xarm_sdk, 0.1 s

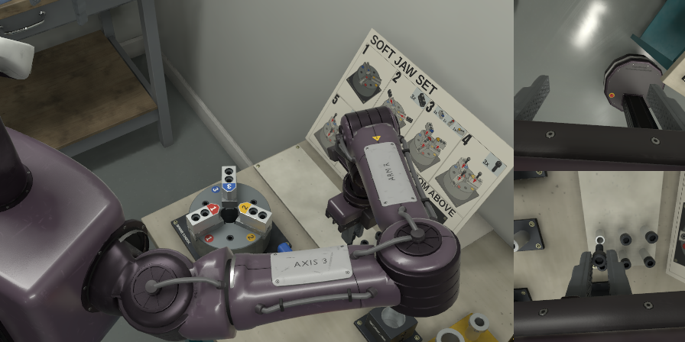R 475 -327 976, 1 0 -100, 89 -45 0, 16. L 495 345 1214, 0 0 -100, 0 -100 0, 110. Base. Camera -191 -500 1973, 55 31 -78, 51 -86 1
right.set_servo_cartesian([474.6, -326.9, 976.4, 179.7, -0.1, 63.0])
right.set_gripper_position(120)
left.set_servo_cartesian([495.2, 345.2, 1214.1, 180.0, 0.1, 0.0])
left.set_gripper_position(850)
base.move(0.0, 0.0, 0.0)

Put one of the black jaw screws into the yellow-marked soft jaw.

right.set_servo_cartesian([467.3, -303.4, 1022.6, 179.8, -0.1, 67.0])
right.set_gripper_position(0)
left.set_servo_cartesian([495.1, 345.0, 1214.2, 179.9, 0.2, 0.0])
